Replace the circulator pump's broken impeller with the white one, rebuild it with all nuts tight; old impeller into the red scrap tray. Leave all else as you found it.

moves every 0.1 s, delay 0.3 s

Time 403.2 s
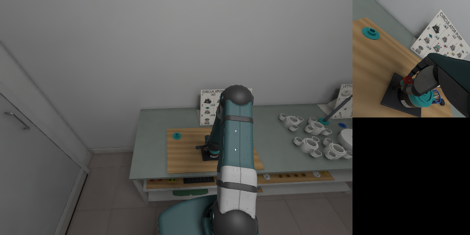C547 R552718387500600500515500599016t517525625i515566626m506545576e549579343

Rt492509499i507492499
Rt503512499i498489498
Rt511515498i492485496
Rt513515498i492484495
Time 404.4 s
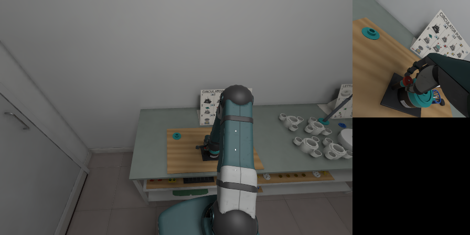C547 R552718387500600500515500599007t507530625i524560626m506545576e549578343

Rt509518494
Rt503498499i498502500
Rt501495499i498505500
Rt499496500i500504500
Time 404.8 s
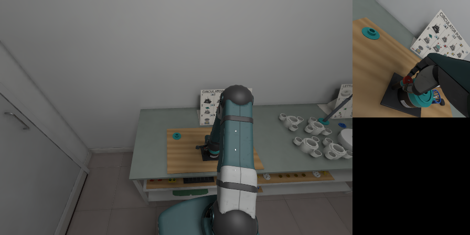C547 R552718387500600500515500599010t515529625i517563626m506545576e549579343

Rt493498500i506502500
Rt487503500i513498500
Rt485507500i515494500
Rt489508500i510492500
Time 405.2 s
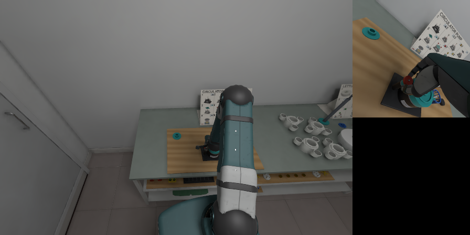C547 R552718387500600500515500599016t516525624i516567626m506545576e549578343

Rt499510500i502490499
Rt508514498i494486496
Rt513516497i491484494
Rt514510499i493488496
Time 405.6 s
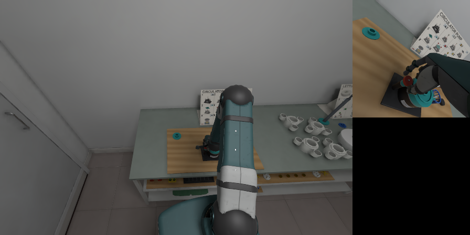C547 R552718387500600500515500599007t500531625i531561626m506545576e549578343

Rt514509499
Rt514510498i493488495
Rt514512497i493487494
Rt514513495i493487493
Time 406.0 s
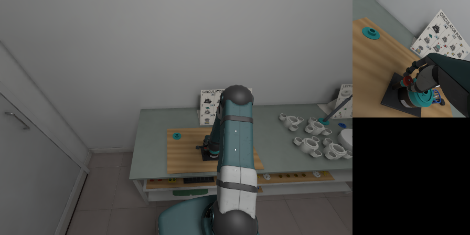C547 R552718387500600500515500599003t503534625i528557626m506545576e549579343

Rt514515495i494486494
Rt513516494i494485494
Rt511517494i495484494
Rt509518494
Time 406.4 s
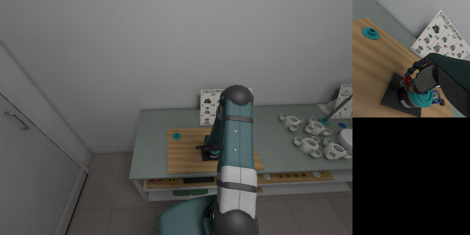C547 R552718387500600500515500599008t508530625i524561626m506545576e549578343

Rt503499500i498501500
Rt501496500i499504500
Rt500496500i500505500
Rt495497499i504503499
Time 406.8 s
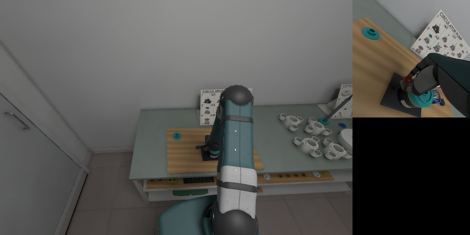C547 R552718387500600500515500599010t517528625i515563626m506545576e549579343

Rt489501500i511500500
Rt484505500i514495500
Rt486508500i513493500
Rt494510499i505491499
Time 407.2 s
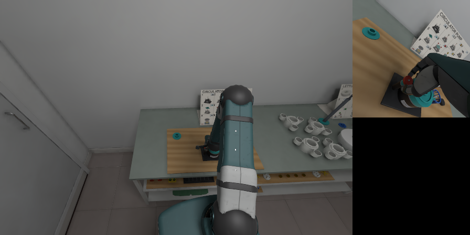C547 R552718387500600500515500599017t514524624i517567625m506545576e549579343

Rt505513499i497488497
Rt512516498i492484495
Rt515510499
Ri493488496
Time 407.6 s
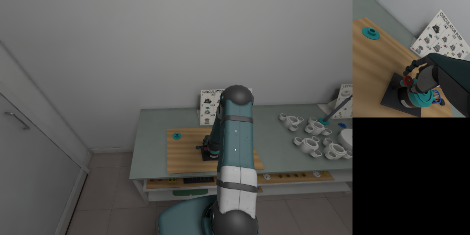C547 R552718387500600500515500599004t500533624i531559625m506545576e549578343

hold
Rt513511497i492488495
Rt514513496i493487494
Rt514514495i493487494
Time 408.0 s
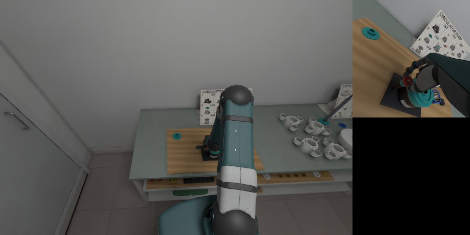C547 R552718387500600500515500599003t504533625i528558626m506545576e549578343

Rt514516495i494486494
Rt513517494
Ri497483494
Rt504500499i497500499
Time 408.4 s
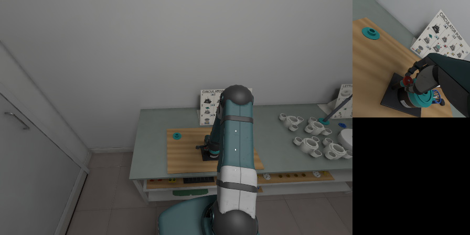C547 R552718387500600500515500599008t509530625i522561626m506545576e549578343

Rt502497500i498503500
Rt501496500i499505500
Rt498497500i502503500
Rt492499500i508501500
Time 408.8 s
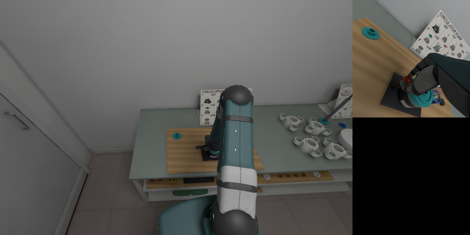C547 R552718387500600500515500599012t516527625i515564626m506545576e549579343

Rt486503500i514497500
Rt484507500i514493500
Rt491509499i509492499
Rt501512499i500489498
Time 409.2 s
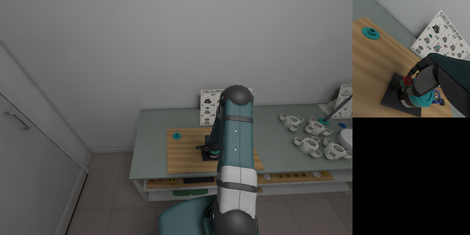C547 R552718387500600500515500599016t512525625i520567626m506545576e549579343

Rt510515498i493485496
Rt512515498i491484495
Rt514510499i493488496
hold
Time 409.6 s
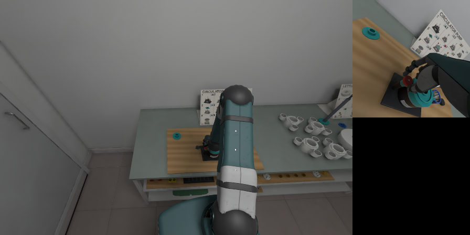C547 R552718387500600500515500599002t501534624i530557625m506545576e549578343

Rt514511498i493488495
Rt514512496i492488494
Rt514513495
Rt514515494i494486493
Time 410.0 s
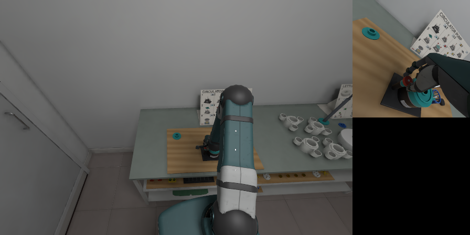C547 R552718387500600500515500599003t504533625i528557626m506545576e549578343

Rt513517494i496485494
Ri496484494
Rt509518494
Rt503499500i497502500
